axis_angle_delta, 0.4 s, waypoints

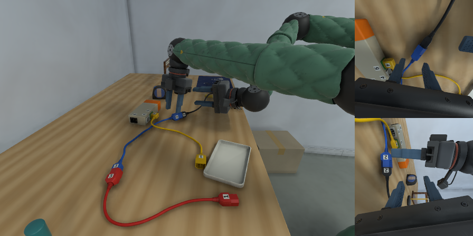R 961 -25 99, 97 -22 -13, 15 7 99, 45. L 1045 17 58, 10 14 -99, -93 37 -4, 39. Camera 837 643 351, 26 -85 -46, -96 -29 -1

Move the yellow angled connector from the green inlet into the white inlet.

right position: 3.8 1.6 -0.6; rotation: -0.82 0.34 0.46 25.5
left position: 4.5 1.4 0.9; rotation: -0.72 -0.03 0.70 25.4
